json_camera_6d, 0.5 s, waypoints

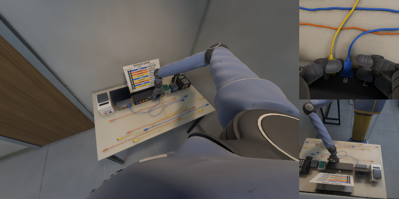R 102 -19 1160, 9 54 84, -90 40 -16, 26, tips 0 -25 159, 15 22 160, -15 26 161. Base. Camera 938, 0 -61 -79
{"arm": {"position": [0.102, -0.019, 1.160], "rotation": [0.420, 0.742, -0.523, -0.903, 0.397, -0.163], "gripper": 0.026, "thumb": [0.000, -0.025, 0.159], "index": [0.015, 0.022, 0.160], "middle": [-0.015, 0.026, 0.161]}, "base": [0.000, 0.000, 0.000]}

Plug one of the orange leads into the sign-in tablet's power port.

{"arm": {"position": [0.113, -0.026, 1.104], "rotation": [0.420, 0.742, -0.523, -0.904, 0.395, -0.166], "gripper": 0.022, "thumb": [0.000, -0.023, 0.159], "index": [0.015, 0.022, 0.160], "middle": [-0.015, 0.021, 0.161]}, "base": [0.000, 0.000, 0.000]}
